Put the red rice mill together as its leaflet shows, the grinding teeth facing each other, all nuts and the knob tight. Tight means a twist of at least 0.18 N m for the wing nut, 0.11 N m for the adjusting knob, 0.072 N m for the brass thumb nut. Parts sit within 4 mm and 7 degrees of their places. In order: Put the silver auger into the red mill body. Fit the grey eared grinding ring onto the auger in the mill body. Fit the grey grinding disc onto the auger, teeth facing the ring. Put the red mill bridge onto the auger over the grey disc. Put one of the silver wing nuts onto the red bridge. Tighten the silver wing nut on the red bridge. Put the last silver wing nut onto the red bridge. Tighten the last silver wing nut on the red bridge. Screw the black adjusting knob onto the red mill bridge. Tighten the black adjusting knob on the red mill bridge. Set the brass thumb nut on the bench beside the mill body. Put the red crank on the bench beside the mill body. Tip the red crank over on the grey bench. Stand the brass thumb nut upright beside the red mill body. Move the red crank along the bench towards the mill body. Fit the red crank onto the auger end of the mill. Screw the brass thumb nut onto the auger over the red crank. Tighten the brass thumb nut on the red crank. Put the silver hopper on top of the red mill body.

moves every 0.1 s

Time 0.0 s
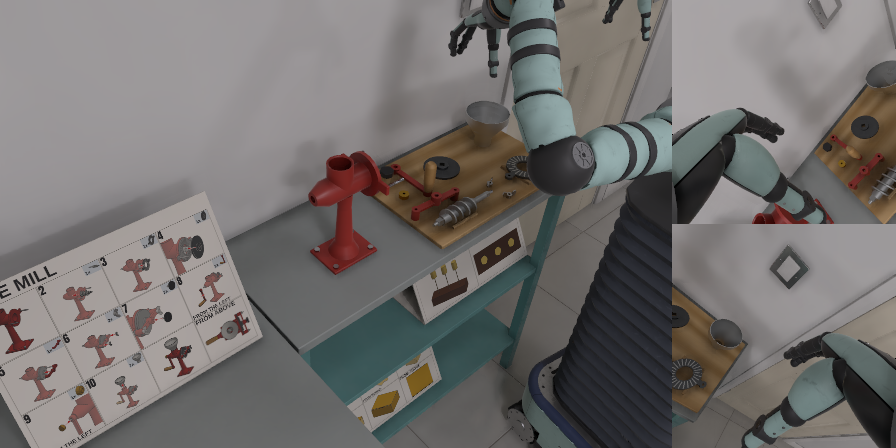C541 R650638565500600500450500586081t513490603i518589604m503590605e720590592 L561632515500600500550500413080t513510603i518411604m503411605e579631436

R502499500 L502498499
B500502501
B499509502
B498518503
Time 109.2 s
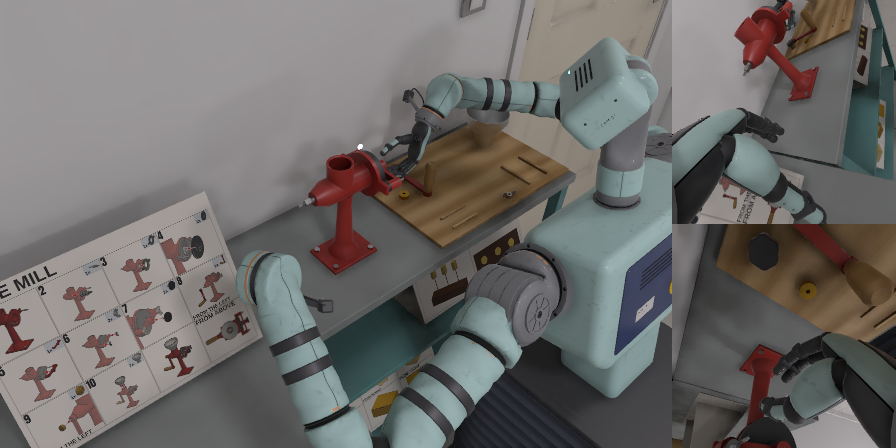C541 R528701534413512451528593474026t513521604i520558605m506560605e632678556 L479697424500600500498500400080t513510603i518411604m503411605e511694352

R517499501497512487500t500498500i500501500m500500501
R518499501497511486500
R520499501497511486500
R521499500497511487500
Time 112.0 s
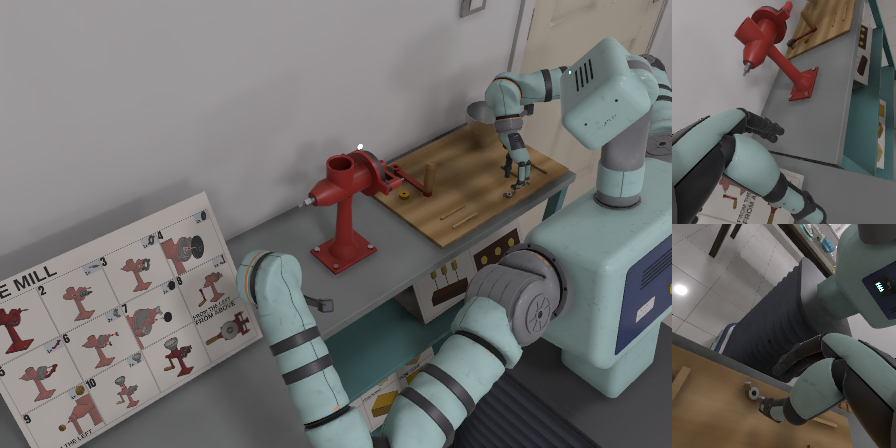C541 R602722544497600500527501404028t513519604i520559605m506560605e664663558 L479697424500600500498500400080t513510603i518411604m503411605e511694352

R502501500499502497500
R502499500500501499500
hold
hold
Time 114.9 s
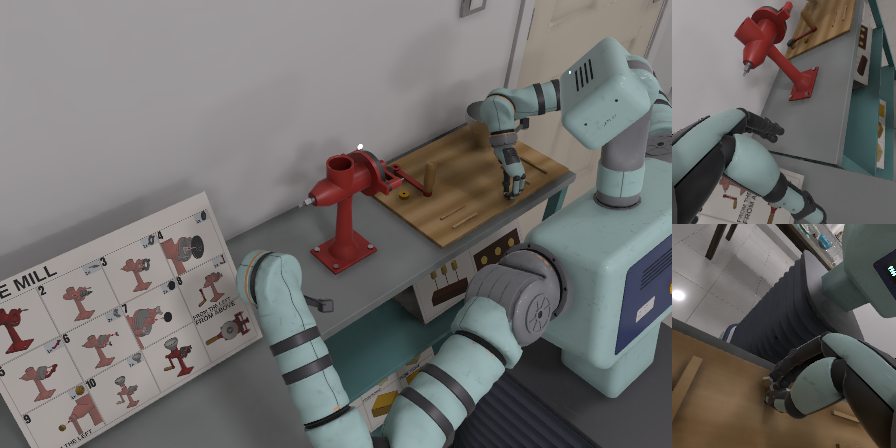C541 R602732544500600500525500403007t512528604i520548605m506548605e662668558 L479697424500600500498500400080t513510603i518411604m503411605e511694352

hold
hold
R501493500
R501487500500499501500
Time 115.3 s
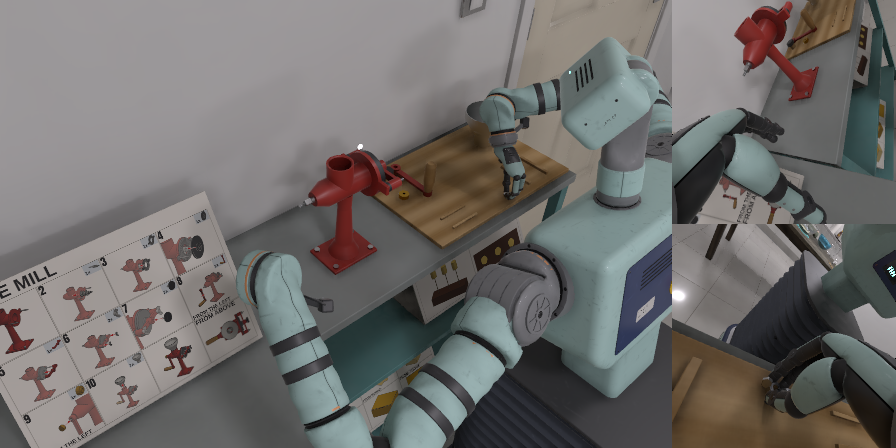C541 R602731544500600500525500403007t512528604i520547606m505548605e662667558 L479697424500600500498500400080t513510603i518411604m503411605e511694352

R501485499501496504500
R501485498502493508500
R500488497502491511500
R498493496502490513500
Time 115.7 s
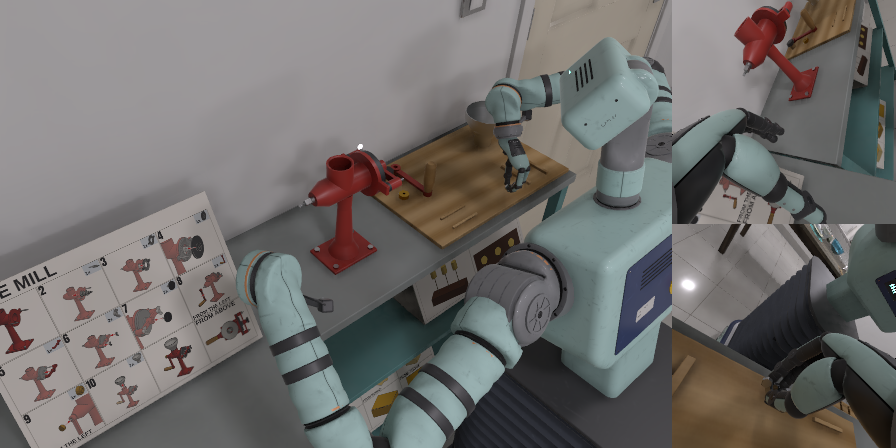C541 R601725543489599502534506406007t512528604i520547606m505548605e665664557 L479697424500600500498500400080t513510603i518411604m503411605e511694352

R496495496503490513500
R494495495503489513500t502508498i499494498
R493494494503489514500e506494498
R491493492503489514500e504495499
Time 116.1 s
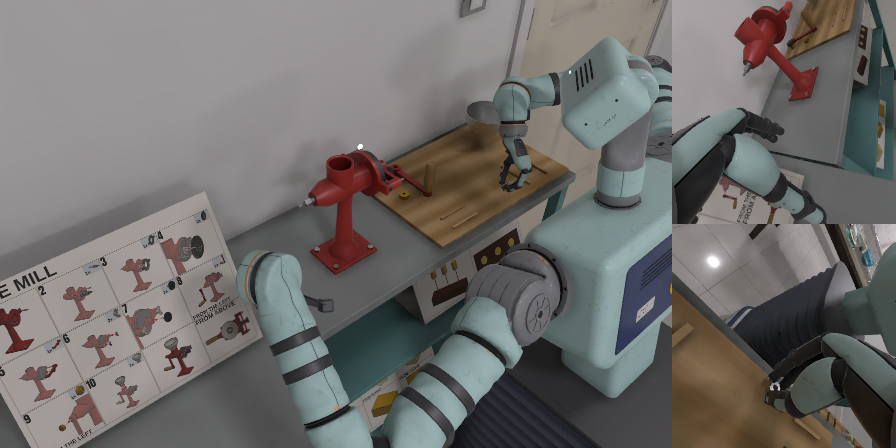C541 R598723541468595503547519414007t512528604i520547606m505548605e669662556 L479697424500600500498500400080t513510603i518411604m503411605e511694352

R489492491503489514500t502509498
R487493491503489514500t502510497i498493497m500496498
R485491491503489514500
R485491490502489514500
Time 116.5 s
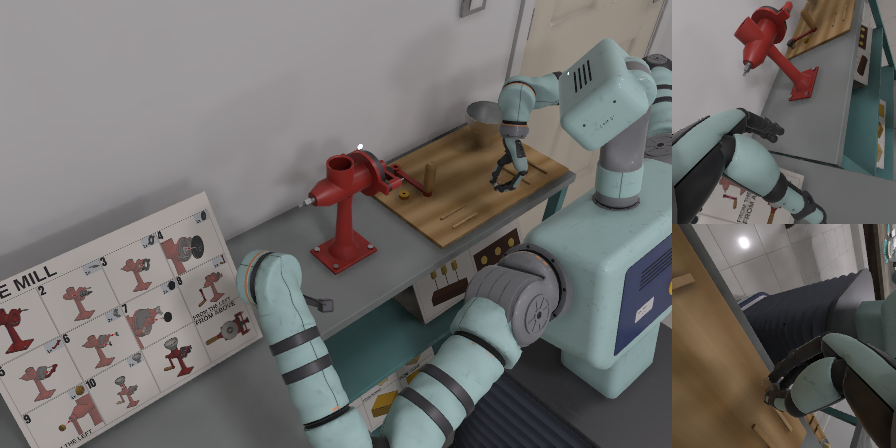C541 R591720537449586501555533424006t512528604i520547605m505548605e669662556 L479697424500600500498500400080t513510603i518411604m503411605e511694352

R483490489502489514500
R482489489503489514500
R481488489503489514500t502509498i499494498m500497499
R480487489503489514500t502510497i499493498
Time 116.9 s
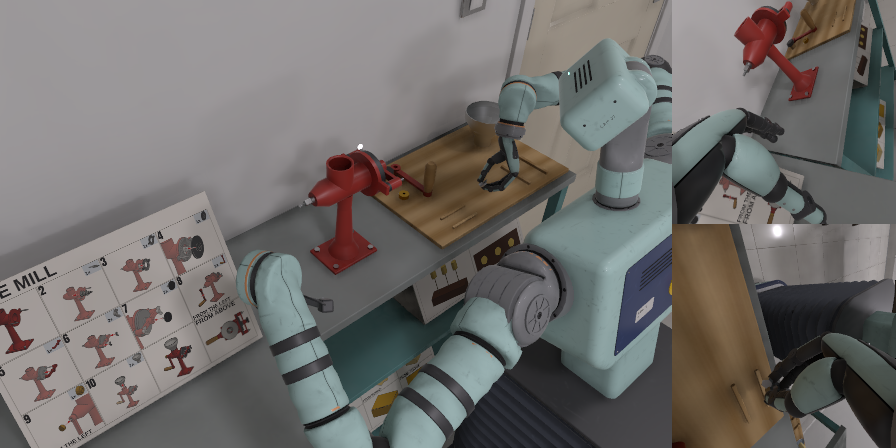C541 R583716533434575495559547434006t512528604i520547605m505547605e667663557 L479697424500600500498500400080t513510603i518411604m503411605e511694352

R479486488503490514500t502509498i499494498
R478486488502490514500t501507498
R478486488502489514500m500497499
R478485488503489515500t502509498
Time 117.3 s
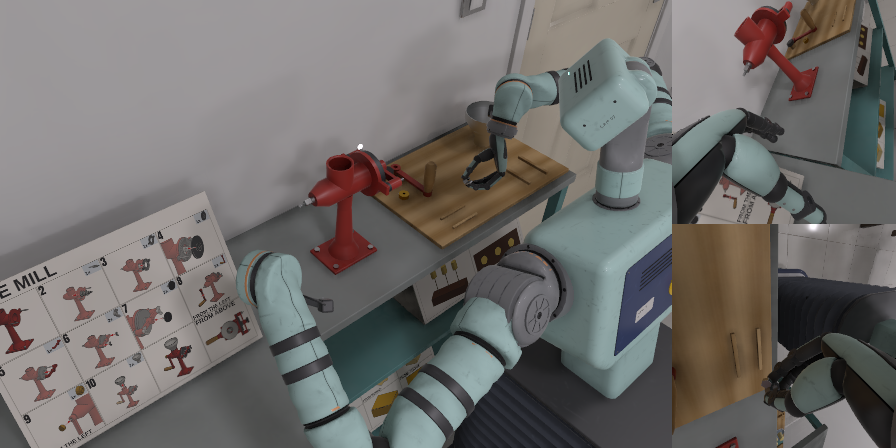C541 R571709527421559484557563447007t512528605i520546605m505548605e662665558 L479697424500600500498500400080t513510603i518411604m503411605e511694352

R477484487503489515500t502510497
R477484487503489514500t502511496i498494497m500497498
R477485488503489514500i498493497
R477485488503489514500t502510497m500496498
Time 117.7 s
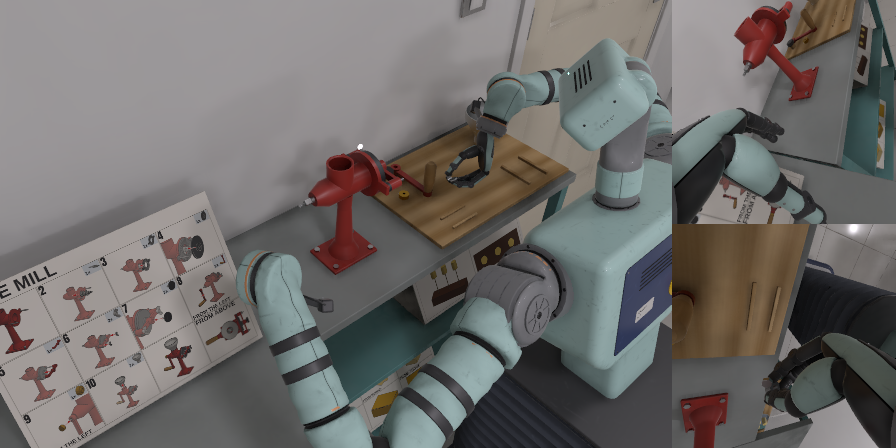C541 R561703522414544474551575458006t512528604i520547605m505548605e656667559 L479697424500600500498500400080t513510603i518411604m503411605e511694352

R477485488502489514500
R478485488502489515500
R479487488503490515500
R479488488503490514500
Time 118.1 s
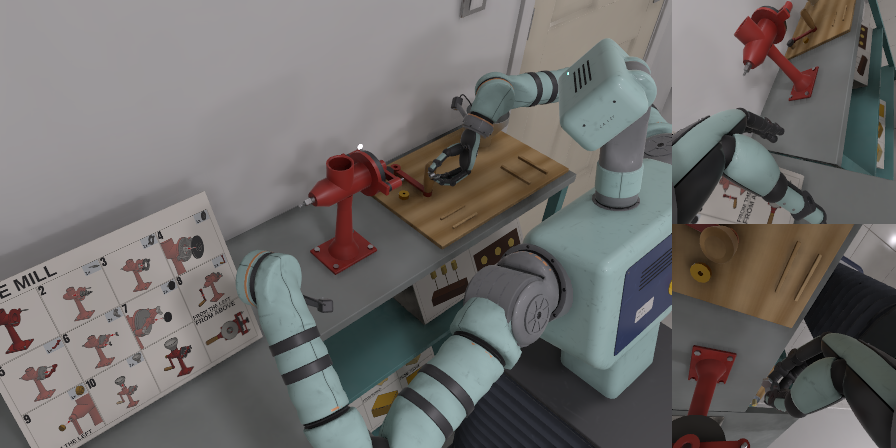C541 R549696515412525459538588471006t512528604i520546605m505547605e648670559 L479697424500600500498500400080t513510603i518411604m503411605e511694352

R480489489502489514500
R481490489502489514500
R482492489503490514500
R484494490503490514500
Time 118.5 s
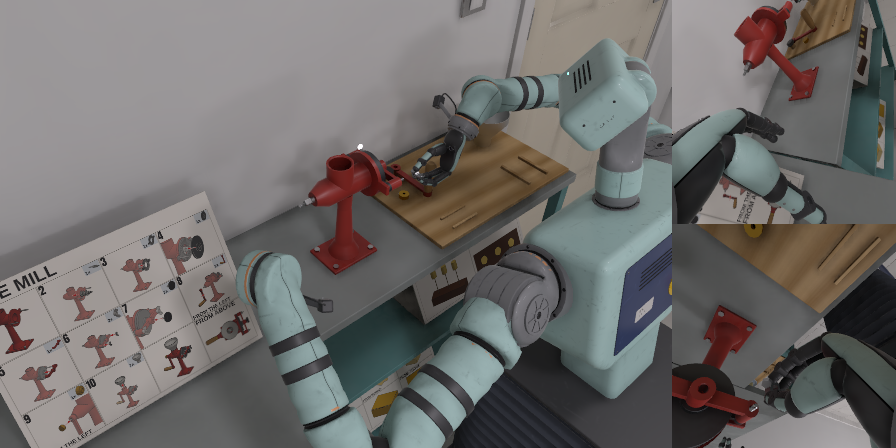C541 R540691510417509445523595480006t512528604i520546605m505547605e640674559 L479697424500600500498500400080t513510603i518411604m503411605e511694352

R489496492502492512500
R493498495501495508500t502509498i498494498m500498499
R498499497500497504500t502508498i499494498
Rt502507498i499495498
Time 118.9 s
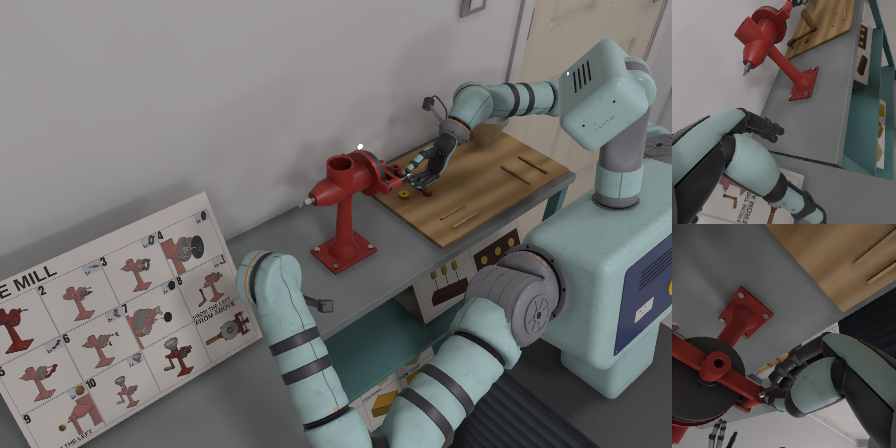C541 R536691507422500437513598484007t512528605i520547605m505548605e637678558 L479697424500600500498500400080t513510603i518411604m503411605e511694352

hold
R501498500
R501498499501501500500
R500498497502503498500
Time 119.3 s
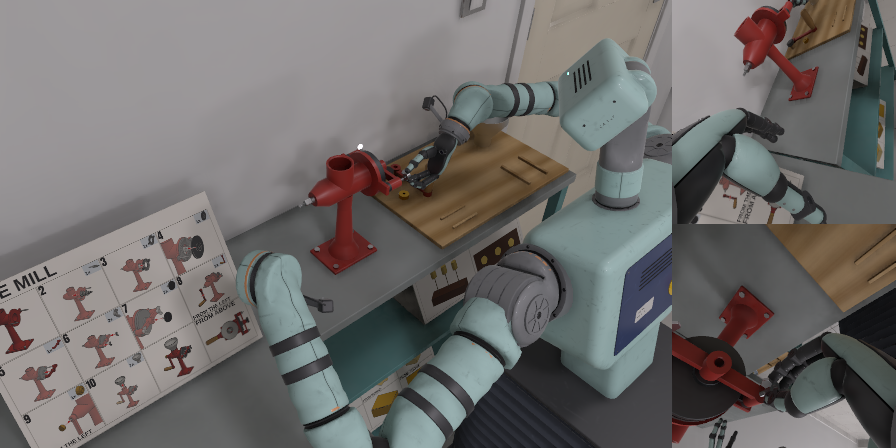C541 R536690507422500437513598484007t512528604i520547605m505548605e637678558 L479697424500600500498500400080t513510603i518411604m503411605e511694352

R499498496502506497500
R499498496502505498500
R499498497
R499498498
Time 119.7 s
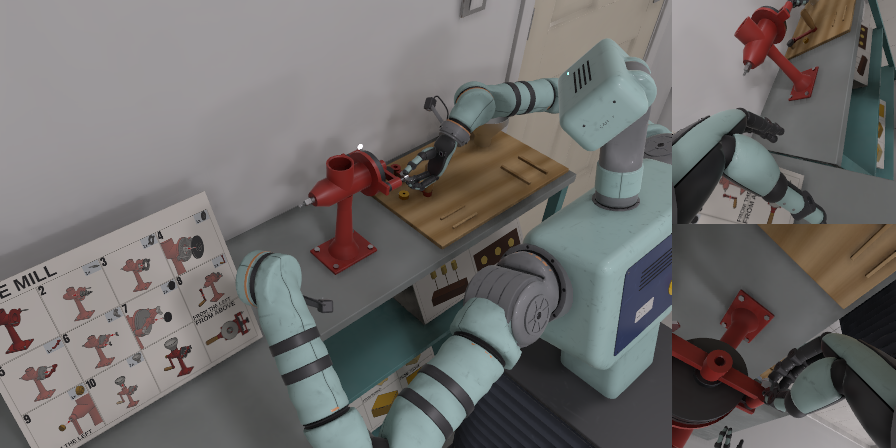C541 R535690506418504442515598486007t512528604i520547605m505548605e635675558 L479697424500600500498500400080t513510603i518411604m503411605e511694352

R499498498
R498498497
R498499497
R498499497
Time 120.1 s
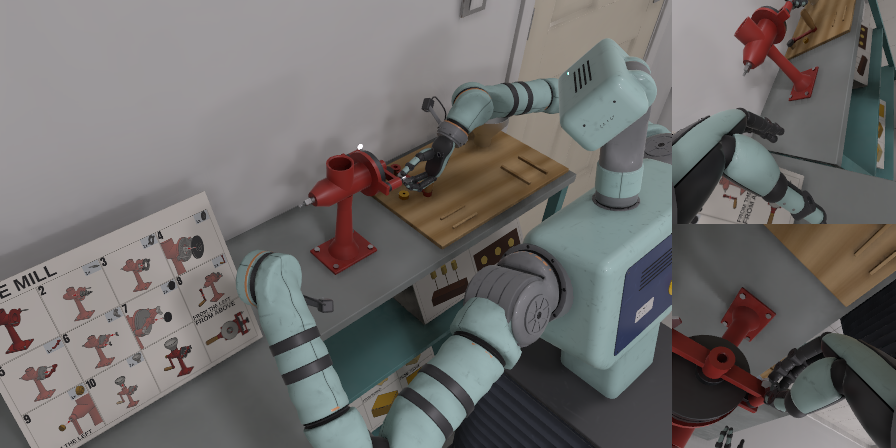C541 R534690505418504442515598486007t513528604i520547605m505548605e634675557 L479697424500600500498500400080t513510603i518411604m503411605e511694352

R498498498
R500498499
hold
Rt502509498i498493498
R500498499t502510497m500497499
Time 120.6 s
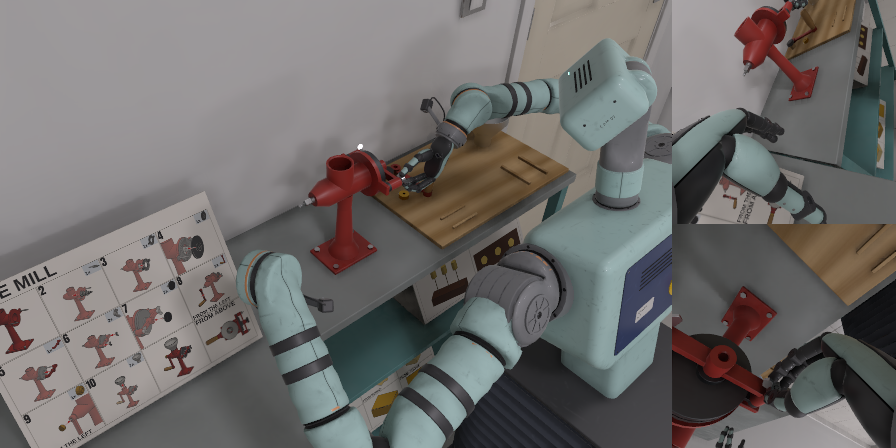C541 R533690504418504442515598486006t513528604i520547605m505548605e633675557 L479697424500600500498500400080t513510603i518411604m503411605e511694352

Rt501507498i499495498
R501498499t500502499i500498499m500499500
Rt500499500i500501500m500501500
R501498500500499501500t500498500i500501500
R501498500499499501500t500498500i500502500m500502500
R501499500499499501500t500497500i500502500m500503500
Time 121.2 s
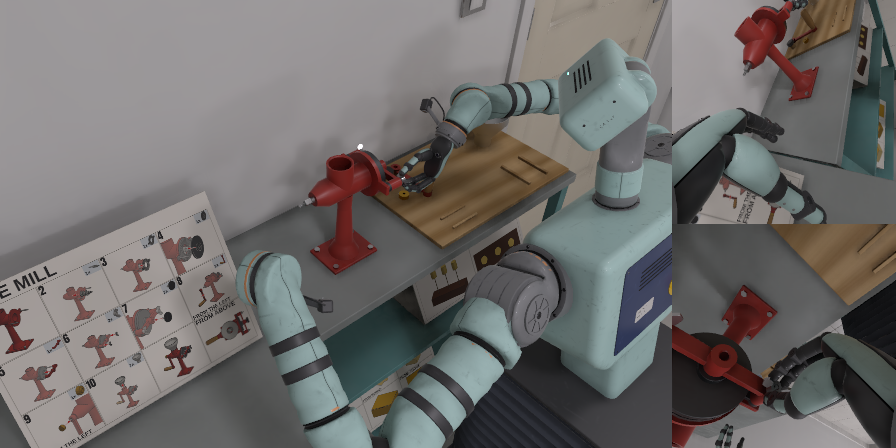C541 R533690504419503441515598485011t513526604i520549605m505550605e633675557 L479697424500600500498500400080t513510603i518411604m503411605e511694352

R501500501499498501500t500494500i500507500m500507500
Rt500489500i500513500m500514500
R502501500500499501500t500485500i500517500m500516500
R502502500500498501500t500485500i500517500m500516500
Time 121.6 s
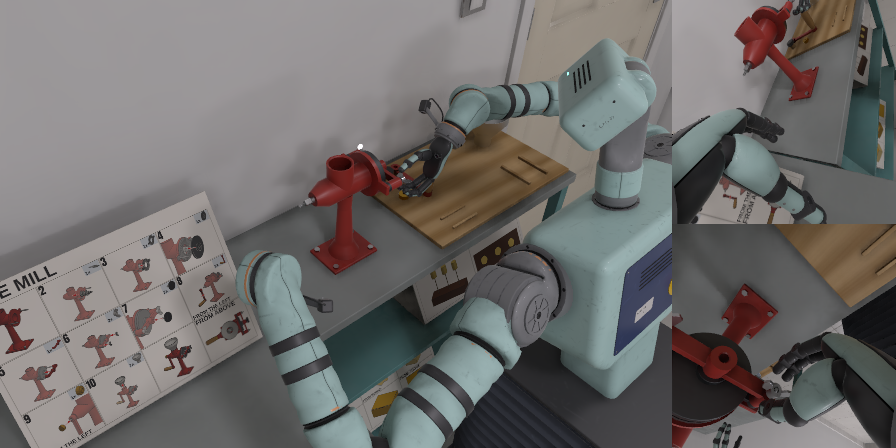C541 R533691505420502439514598485036t512515604i520563606m506564605e633677557 L479697424500600500498500400080t513510603i518411604m503411605e511694352

R501502500499498501500t500490500
R501502500
R502502500
R502503499
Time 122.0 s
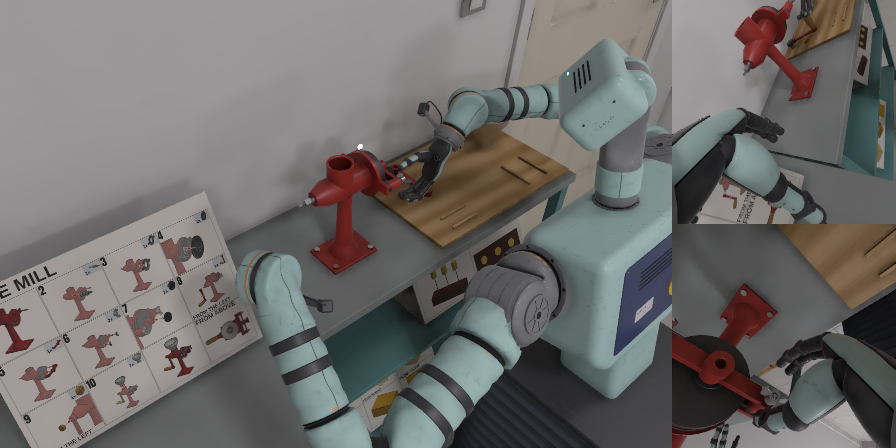C541 R533693505421501438513598484051t512507604i520571606m506572605e634678557 L479697424500600500498500400080t513510603i518411604m503411605e511694352

R502504499500499501500
R502504499
R502503499
R502502499
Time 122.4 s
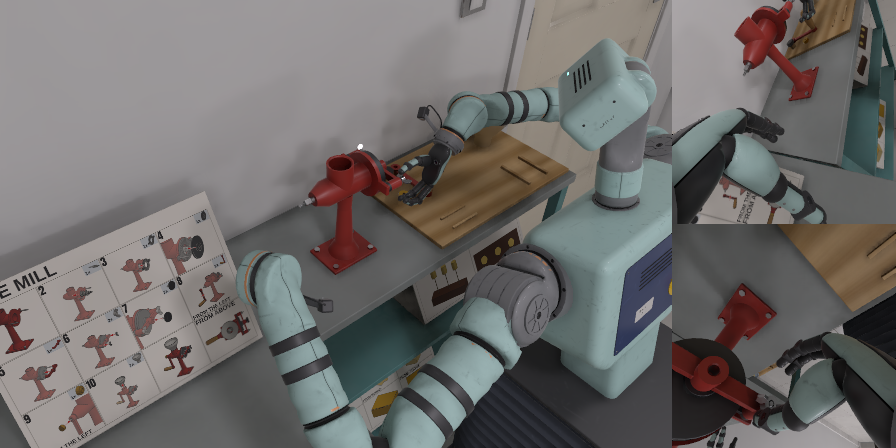C541 R533695504422500438513598484052t512507604i520571606m506572605e634680557 L479697424500600500498500400080t513510603i518411604m503411605e511694352

hold
hold
R502498500
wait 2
R499501502
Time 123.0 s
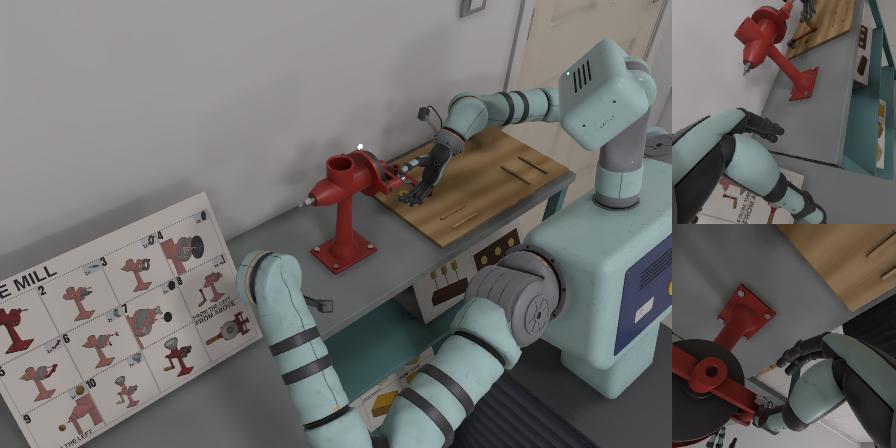C541 R533695504422500438513598484052t512507604i520571606m506572605e634680557 L479697424500600500498500400080t513510603i518411604m503411605e511694352

R498504504
R498507504
R499510503
R502511500
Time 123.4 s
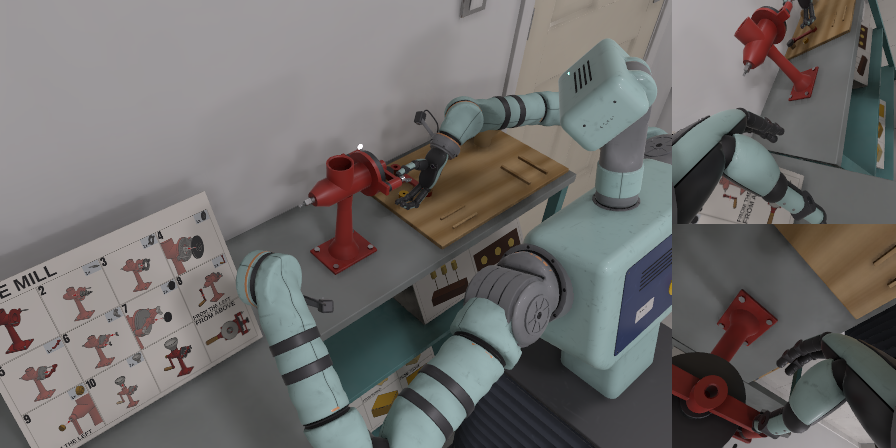C541 R532699506422500438513598484056t511503604i520571606m506572605e634682556 L479697424500600500498500400080t513510603i518411604m503411605e511694352

R504510496
R507508493t502506501
R509505490t501507500
R510499489t499507500
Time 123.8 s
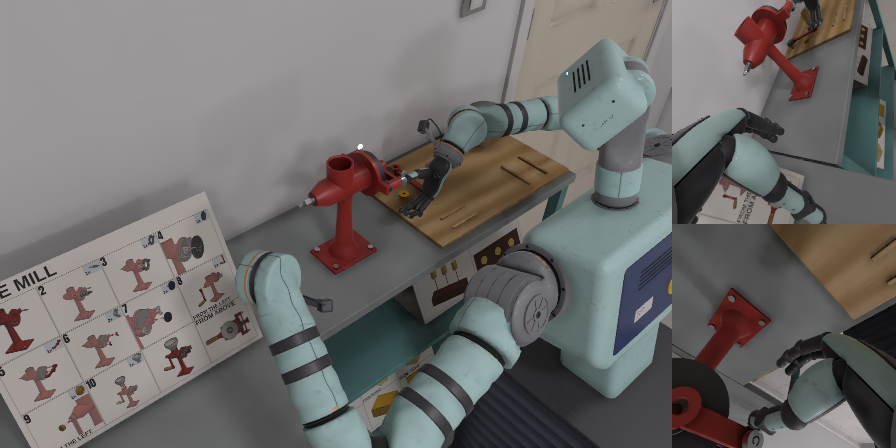C541 R534702503422500438513598484053t516506605i520571606m506572605e635684556 L479697424500600500498500400080t513510603i518411604m503411605e511694352

R509494490500500500500t497506500
R507490492t496504500
R505487494t495502500
R502485498t494499500e498489500
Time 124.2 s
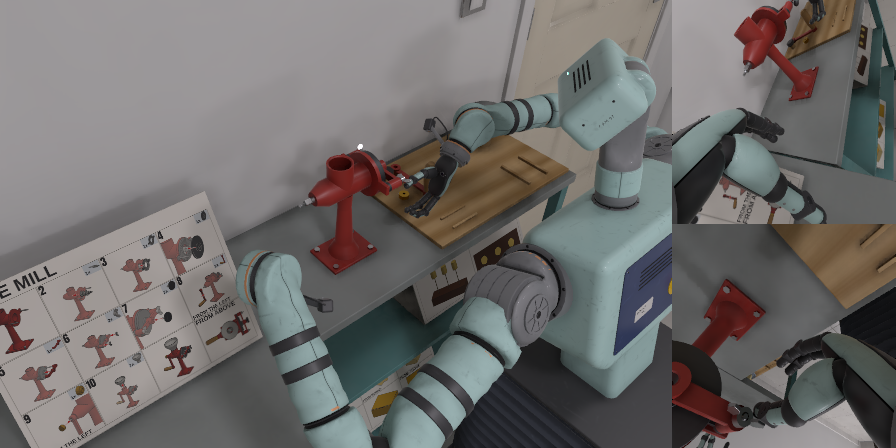C541 R537699500422500438513598484046t515513605i520571606m506572605e636682557 L479697424500600500498500400080t513510603i518411604m503411605e511694352

R499485502
R496488505t495494500
R494493508t498493500
R493497510t500492500
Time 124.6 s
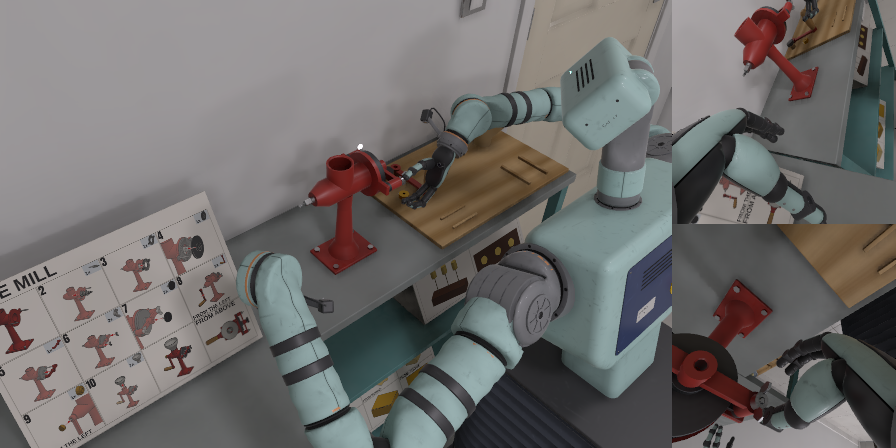C541 R534695503422500438513598484048t508511604i520571606m506572605e635679557 L479697424500600500498500400080t513510603i518411604m503411605e511694352

R493502510t502493500
R494507508t504494500
R497510505t506496500
R500511501t507500500
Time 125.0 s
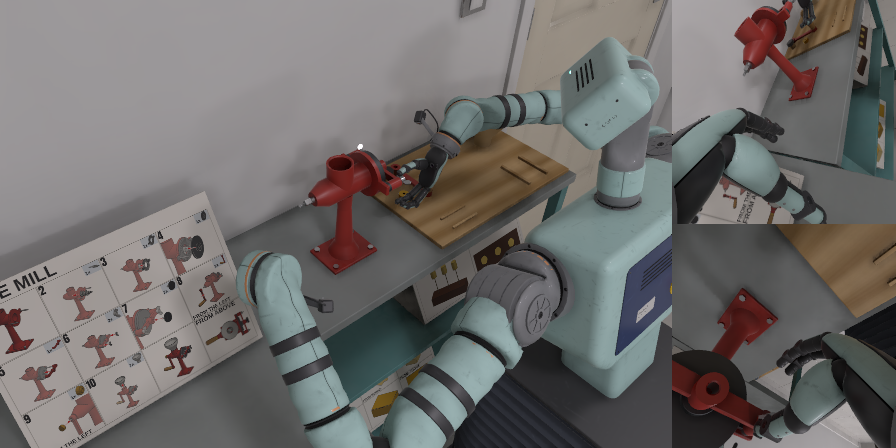C541 R532698506422500438513598484058t509501604i520571606m506572605e634681556 L479697424500600500498500400080t513510603i518411604m503411605e511694352

R503511498t507503500
R506510494t506506500
R509506491t504507500
R510501490t501507500
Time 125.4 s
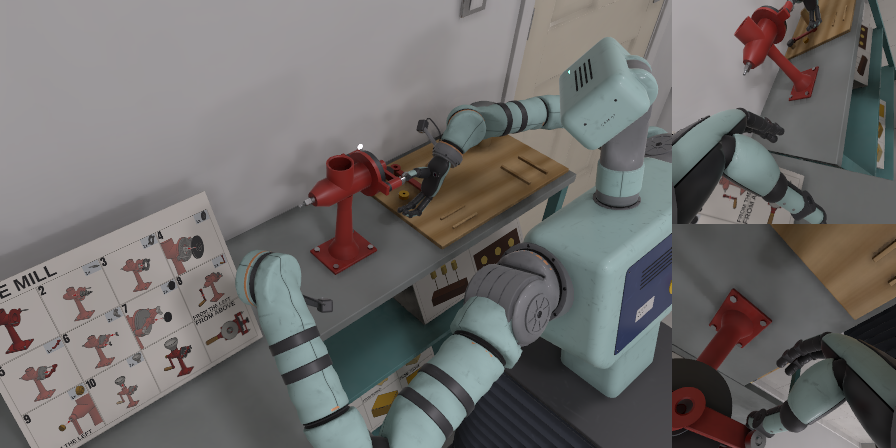C541 R534702503422500438513598484056t518503604i520571606m506572605e635683556 L479697424500600500498500400080t513510603i518411604m503411605e511694352

R510496489t498507500
R508492491t496506500
R506488493t494505500
R503485496t493502500
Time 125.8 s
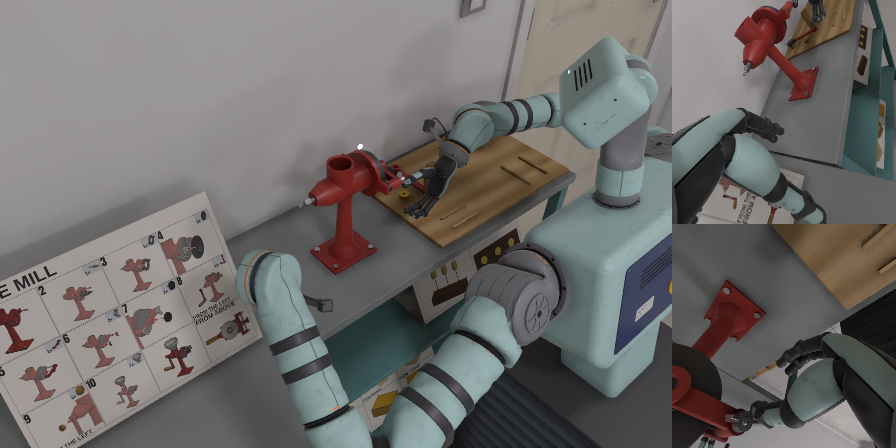C541 R536699500421500438513598484046t518513604i520571606m506572605e636682557 L479697424500600500498500400080t513510603i518411604m503411605e511694352

R500484499t491499501
R497486503t492494501
R494490507t494491501
R493495509t497490500
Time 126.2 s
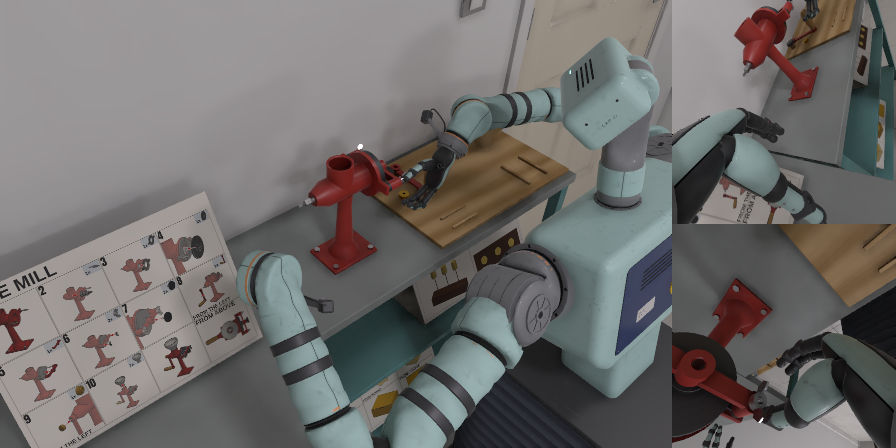C541 R534695502422500438513598484047t508512605i520571606m506572605e635679557 L479697423500600500498500400080t513510603i518411604m503411605e511694352

R493500510t500491500
R494505509t503493500
R496509507t505495500
R499511503t507498500
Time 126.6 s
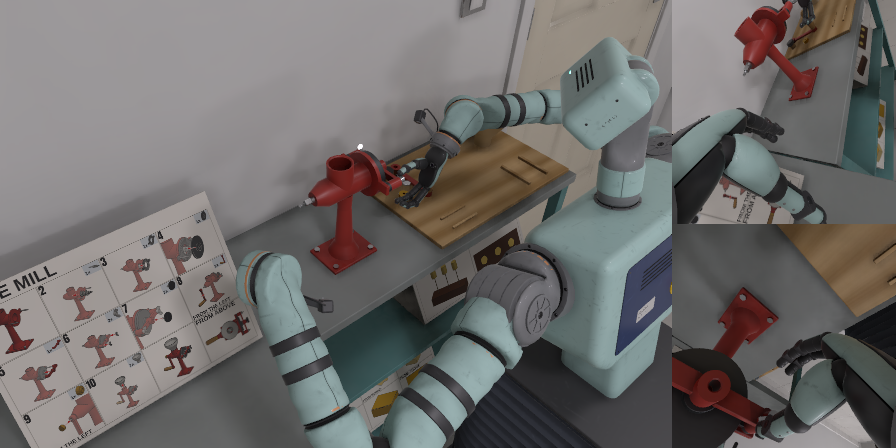C541 R532698505422500438513598484058t507501604i520571606m506572605e633681556 L479697424500600500498500400080t513510603i518411604m503411605e511694352

R502511499t508502500
R505510495t507505500
R508508492t505507500
R509503490t502508500
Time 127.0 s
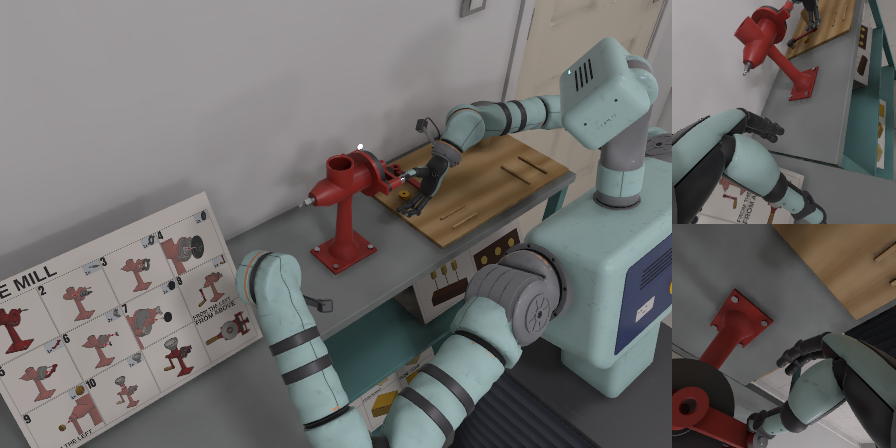C541 R533702504422500438513598484057t516502604i520571606m506572605e634683556 L479697424500600500498500400080t513510603i518411604m503411605e511694352

R510498489t500507500
R509493490t497507500
R508489492t495505500
R505487495t494503500
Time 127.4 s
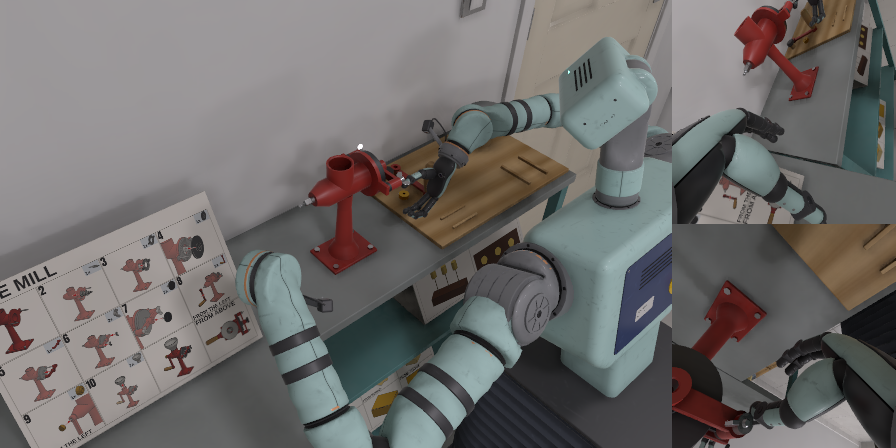C541 R536700501421500438513598484047t519512604i520571606m506572605e636682557 L479697424500600500498500400080t513510603i518411604m503411605e511694352

R502485497t492500500
R498485501t492496501
R495488505t492492501
R493493508t496490501
